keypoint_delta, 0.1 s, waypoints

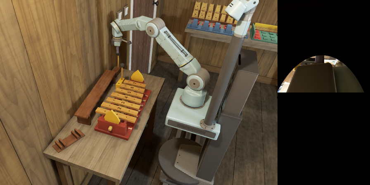R -118 790 1484, 0 100 -2, 8 2 100, 44. Base. Camera 979, 3 62 78, 100 -5 0

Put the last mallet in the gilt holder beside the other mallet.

R500517499500501501500500501 B500500500
